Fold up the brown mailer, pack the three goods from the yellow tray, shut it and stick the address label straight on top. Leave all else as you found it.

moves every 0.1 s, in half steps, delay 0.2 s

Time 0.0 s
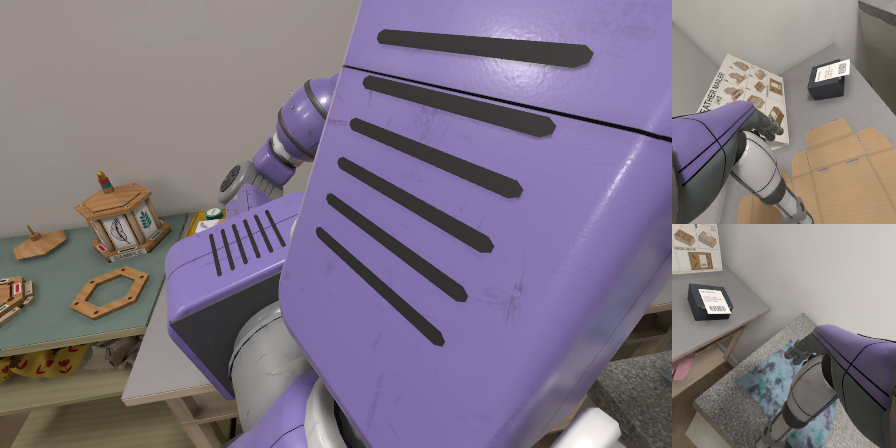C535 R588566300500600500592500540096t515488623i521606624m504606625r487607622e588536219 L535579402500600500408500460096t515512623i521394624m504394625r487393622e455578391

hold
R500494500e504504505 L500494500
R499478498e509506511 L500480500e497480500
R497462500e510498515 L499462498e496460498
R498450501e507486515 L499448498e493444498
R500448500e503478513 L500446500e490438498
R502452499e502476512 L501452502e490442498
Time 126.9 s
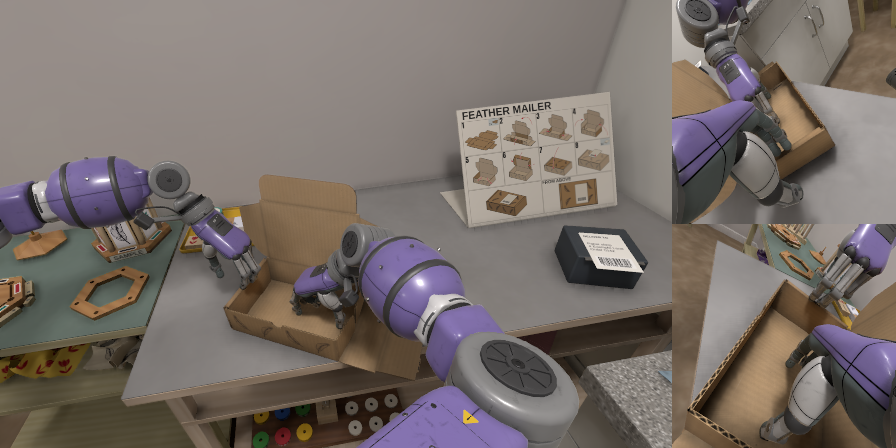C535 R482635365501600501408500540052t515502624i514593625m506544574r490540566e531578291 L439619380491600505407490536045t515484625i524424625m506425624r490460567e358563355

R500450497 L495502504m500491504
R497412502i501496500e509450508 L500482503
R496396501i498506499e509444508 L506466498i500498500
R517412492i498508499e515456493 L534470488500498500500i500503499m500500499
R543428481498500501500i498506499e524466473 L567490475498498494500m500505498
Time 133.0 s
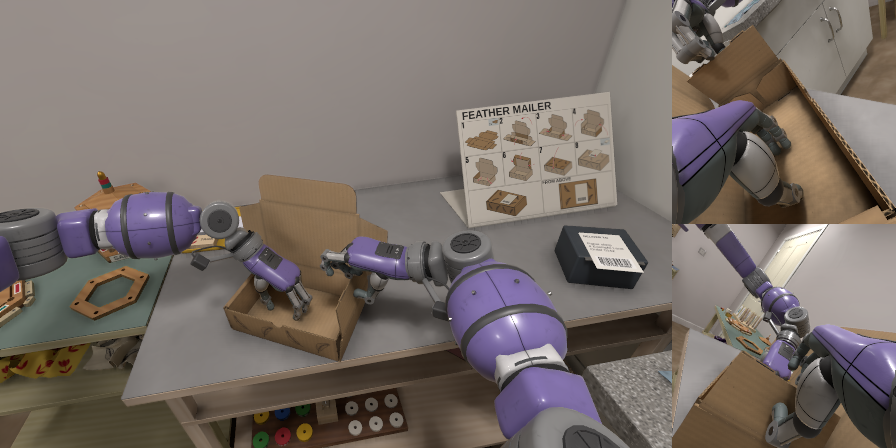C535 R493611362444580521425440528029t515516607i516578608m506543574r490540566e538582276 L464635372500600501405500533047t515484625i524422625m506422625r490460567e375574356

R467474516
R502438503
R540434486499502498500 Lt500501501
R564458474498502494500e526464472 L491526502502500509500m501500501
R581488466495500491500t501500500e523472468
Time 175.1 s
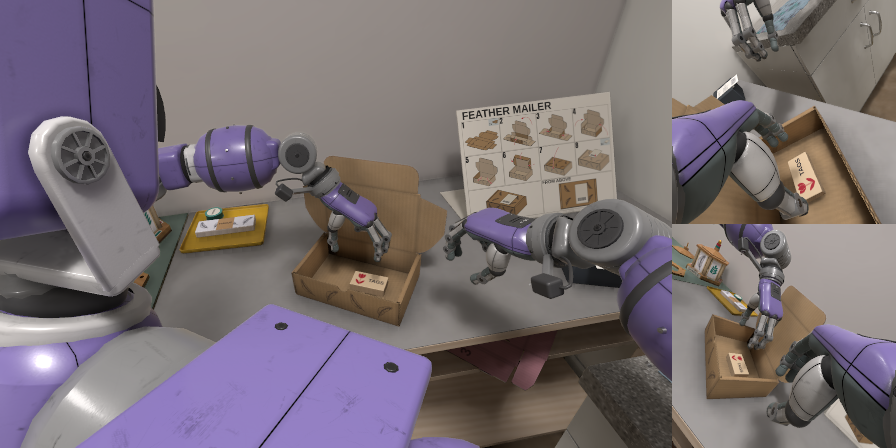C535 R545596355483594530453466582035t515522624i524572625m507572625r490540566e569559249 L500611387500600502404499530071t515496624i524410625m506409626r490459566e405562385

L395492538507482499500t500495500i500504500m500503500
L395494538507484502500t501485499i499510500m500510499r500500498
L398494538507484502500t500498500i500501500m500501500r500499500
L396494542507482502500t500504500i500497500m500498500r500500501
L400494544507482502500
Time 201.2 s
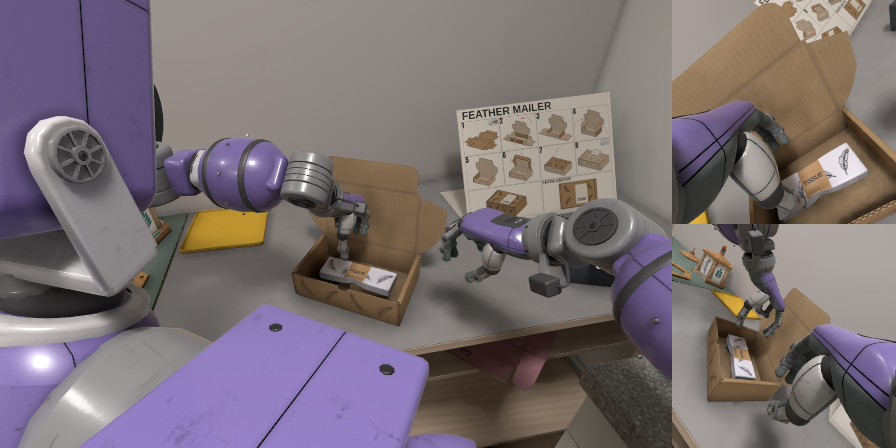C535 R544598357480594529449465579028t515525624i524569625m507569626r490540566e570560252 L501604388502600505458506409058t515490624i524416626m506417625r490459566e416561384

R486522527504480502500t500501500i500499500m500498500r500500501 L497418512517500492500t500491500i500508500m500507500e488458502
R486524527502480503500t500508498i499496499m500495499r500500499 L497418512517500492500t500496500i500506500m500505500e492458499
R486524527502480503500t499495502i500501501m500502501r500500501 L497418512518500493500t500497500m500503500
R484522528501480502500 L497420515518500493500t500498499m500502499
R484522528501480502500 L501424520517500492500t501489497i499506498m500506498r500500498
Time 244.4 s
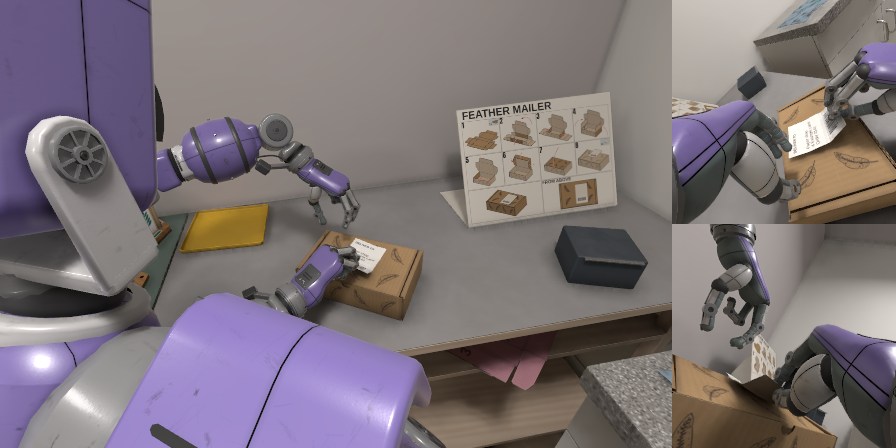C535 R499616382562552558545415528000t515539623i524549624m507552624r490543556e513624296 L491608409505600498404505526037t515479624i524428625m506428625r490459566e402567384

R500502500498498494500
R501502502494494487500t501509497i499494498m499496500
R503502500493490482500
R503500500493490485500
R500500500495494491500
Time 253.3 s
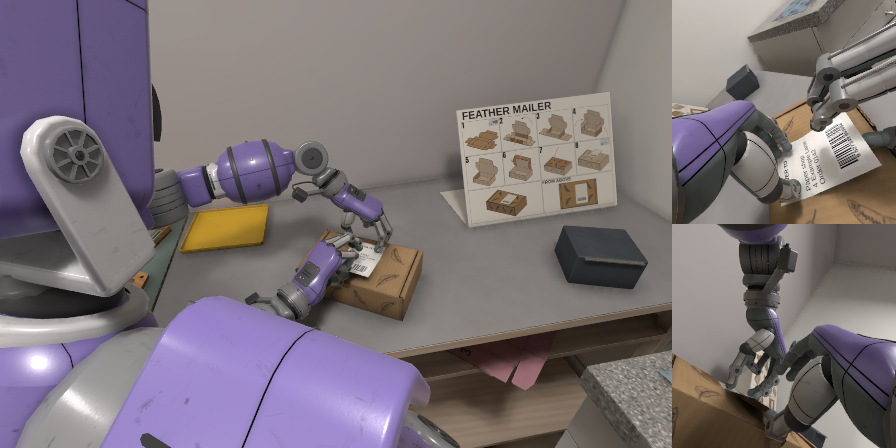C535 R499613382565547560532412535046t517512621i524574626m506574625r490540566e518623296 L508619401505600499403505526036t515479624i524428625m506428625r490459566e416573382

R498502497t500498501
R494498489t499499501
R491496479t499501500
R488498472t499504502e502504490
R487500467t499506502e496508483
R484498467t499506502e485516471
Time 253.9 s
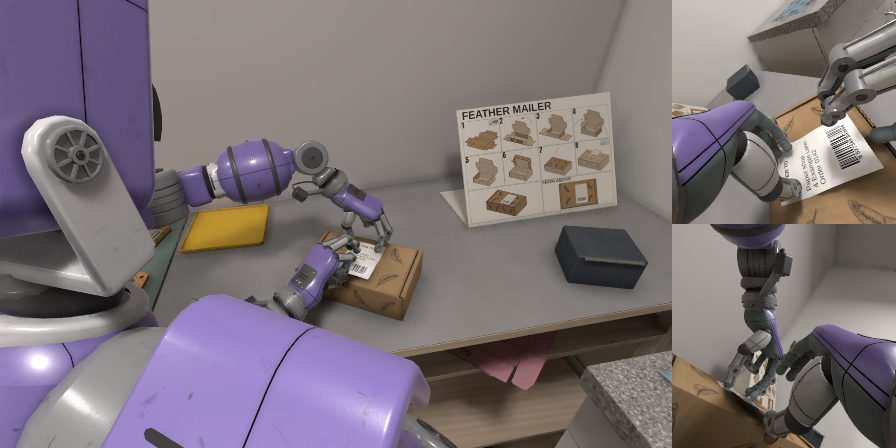C535 R498613379565547560532412535046t516512622i524574626m506574625r490540566e517623295 L508619401505600499403505526036t515479625i524428625m506428625r490459566e416573382

R488498466e484518467 L497516500
R492498465e488516466 L496520501t499500500
R496498473t500501500e492512471
Re495508484
L500512500t499502500
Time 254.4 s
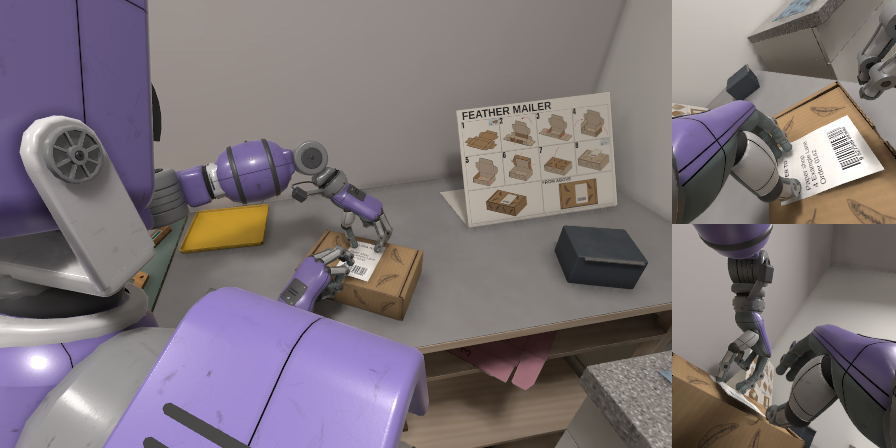C535 R494612370565547560532412535040t515519625i524574626m506574625r490540566e515627288 L508619401505600499403505526035t515478625i524428625m506428625r490459566e416573382

R502502503 L502498499e497492502
R512504498497486502500e524498476 L499488493
R524504491492466506500e567488446 L492480483t500501500
R532506485488450510500e606470431 L489484473
R536506484489446512500e623448430 L486492470t501499500
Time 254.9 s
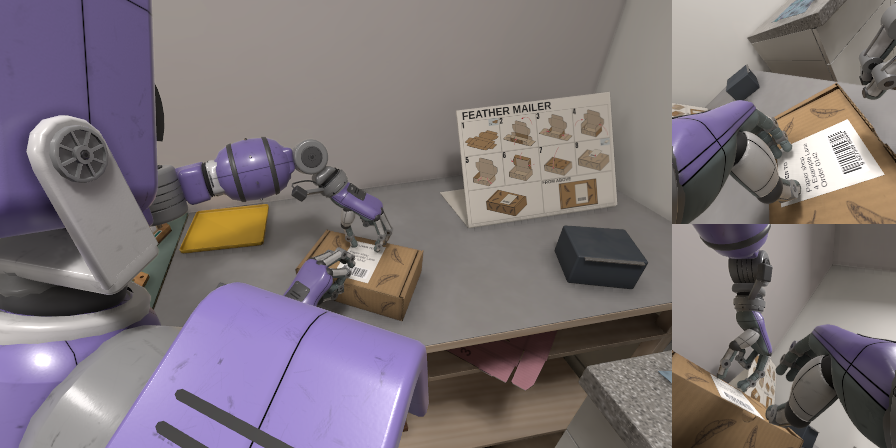C535 R496612369560549563531413538039t515519625i524574626m506574625r490540566e516628285 L508618400505600498403505526037t514479624i524428625m506428625r490459566e415571383

R534506488489446512500e624430434 L488504472
R534506488489446512500e621412434 L486512473
R524504488491460507500 L489522480
R513502494495480504500 L491528492
L496526501
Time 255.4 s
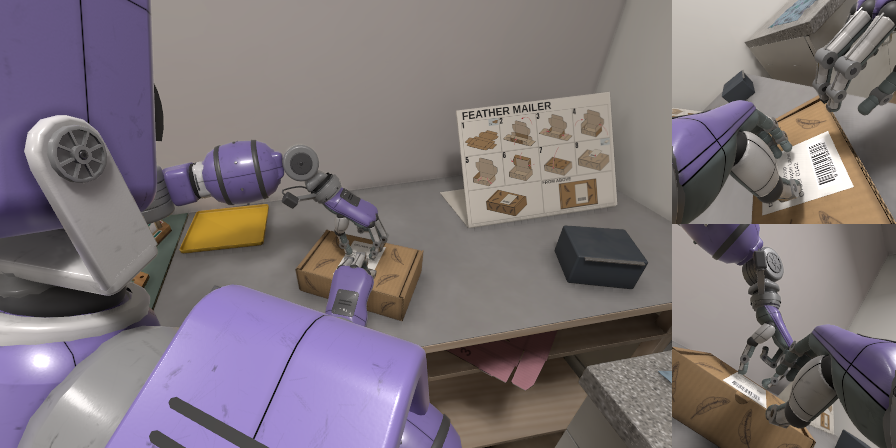C535 R503614366522560577515420558039t515519625i524574626m506574625r490540566e545613268 L504618393505600499404505526036t515479624i524428625m506428625r490459566e409571383

hold
L500508500
L503494498t499502500
R500500500 L497484487
L490478472t499502500
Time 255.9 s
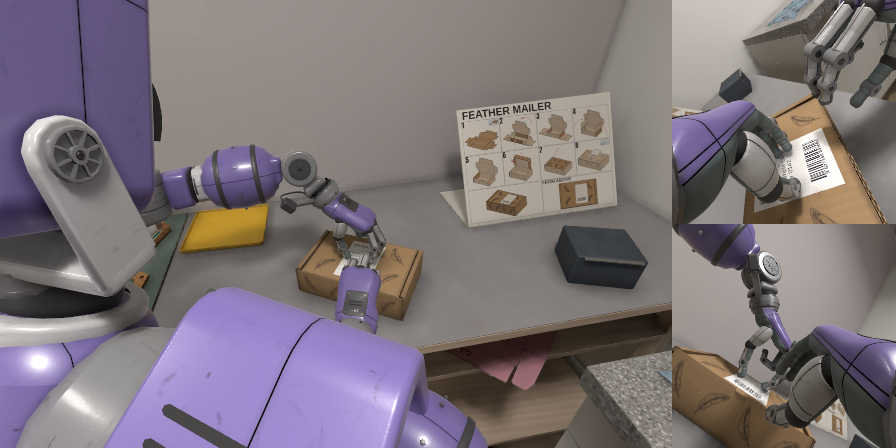C535 R503614365517561577513421560039t515519625i524574626m506574625r490540566e550608265 L504620392505600499403505526035t515477624i524428625m506428625r490459566e408572383

L482488461t500500501
L481504457
L482520468t500499500
L489530486
L496524498
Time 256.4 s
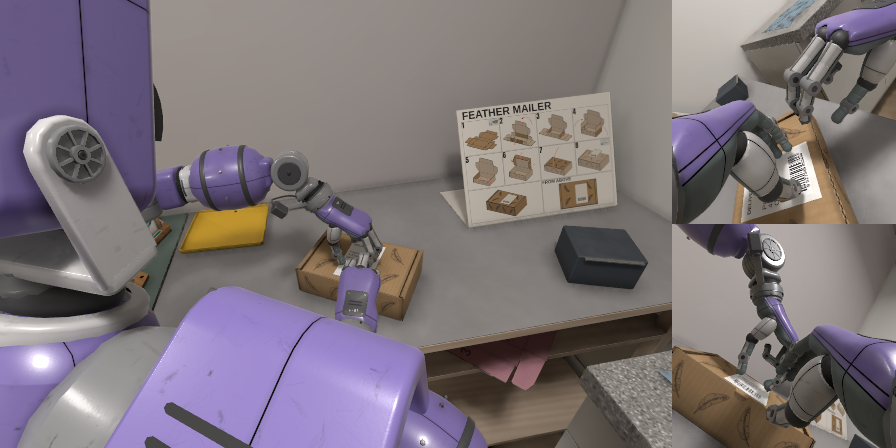C535 R503614365517561577513421560039t515519625i524574626m506574625r490540566e550608265 L501618384505600499404505526036t515479625i524428625m506428625r490459566e403572383

L498514501
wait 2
Lt500501500
Lt500502501i500499500m500499500
R518494501494498502500t500495500i500506500m500506500 L493492503499498498500t500509501i500493500m500493500e488490502
R546484499483494504500t500489500i500512500m500512500 L483458508499494496500t500517500i500488500m500488500
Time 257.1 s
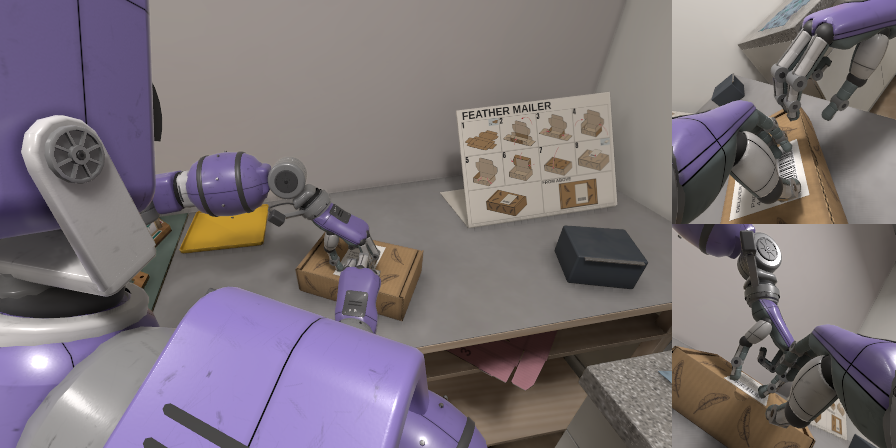C535 R503614365518561577513421560039t515519625i524574626m506574625r490540566e550608265 L500620383505600499403505526035t515478624i524428625m506428625r490459566e402573383

R564474497475492504500m500510500 L461438518500486490500t500516500i500489500m500489500
R566470496474492503500 L433448525499480486500t500507500
R566470496474492503500 L413464532498474481500t500501500
R568472499473492504500 L405472535499472480500t500498500
R567474497474494506500 L409476534499472480500e388488459
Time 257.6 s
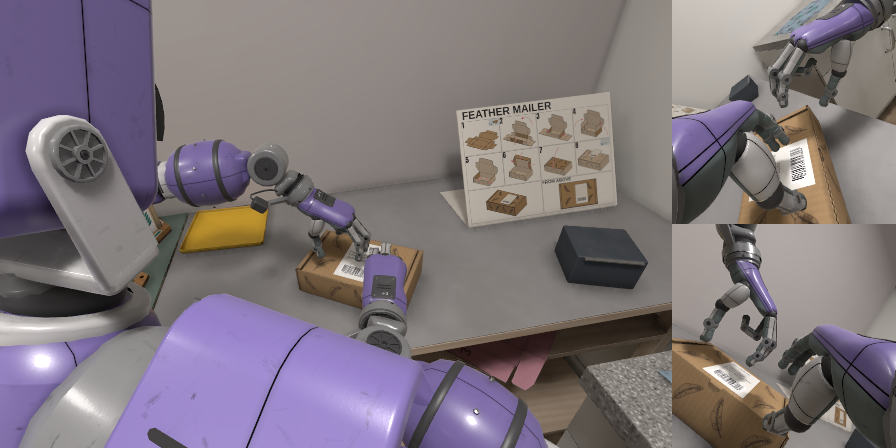C535 R514610365513572568512431571061t515509625i524585626m507585625r490540566e560595262 L492611386511599499402511517064t515494624i524415625m506415625r490459566e391569382

R569474496474494506500 L411476533498472481500e396482453
R569472496474492506500 L409474534498472481500
R567472497475492504500 L409474534498474481500
R550478498480494503500 L430482525499480486500
R524490498 L466492512499490493500
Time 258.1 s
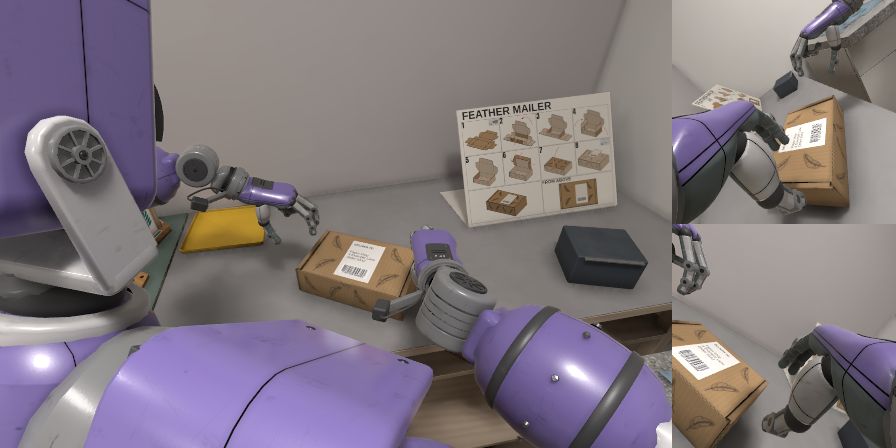C535 R531604364506586550509450586062t515508625i524585626m507585625r490540566e568573255 L469604395528596503404528492063t515492624i524415625m506415625r490459566e362566371

hold
hold
hold
hold
hold
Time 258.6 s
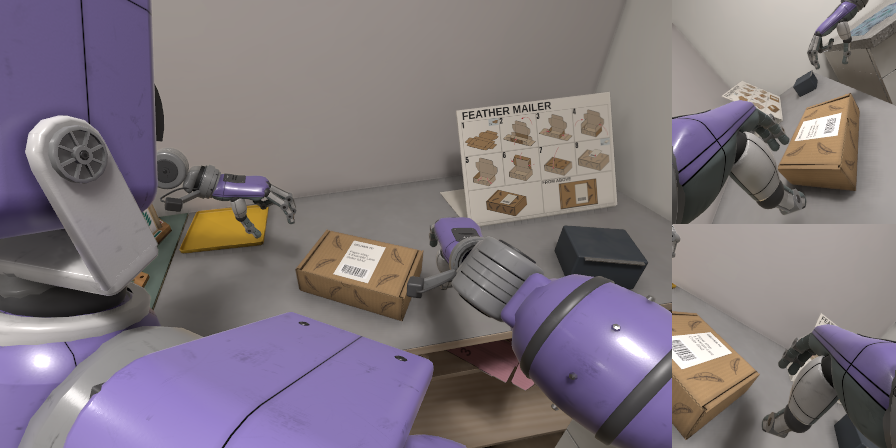C535 R538601363503591542507458590062t515508625i524585626m507585625r490540566e569568253 L460601399534594506408534483063t515492624i524415625m506415625r490459566e353565364

hold
hold
hold
hold
hold
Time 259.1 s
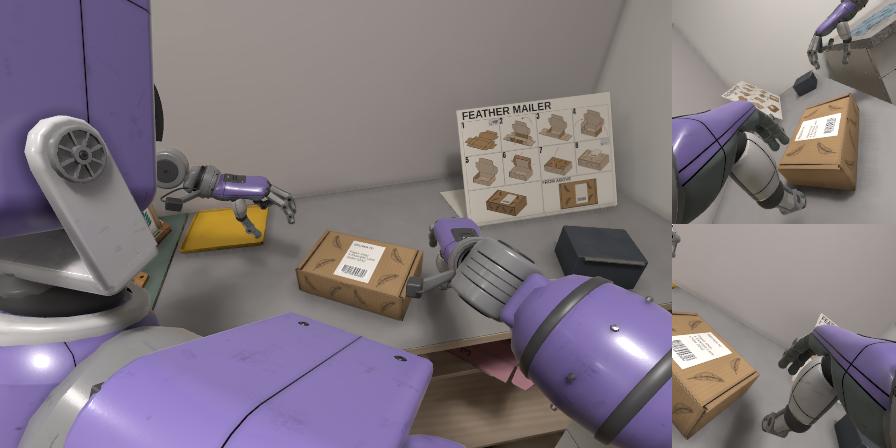C535 R538601363503591542507458590062t515508625i524585626m507585625r490540566e569568253 L460601398534594506408534483063t515492624i524415625m506415625r490459566e353565364

hold
hold
hold
hold
hold
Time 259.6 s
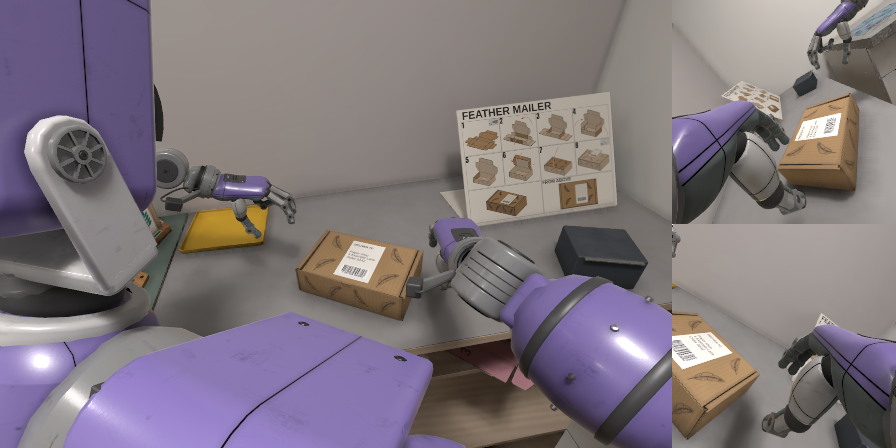C535 R538601363503591542507458590062t515508625i524585626m507585625r490540566e569568253 L460601398534594506407534484063t515492624i524415625m506415625r490459566e353565364

done
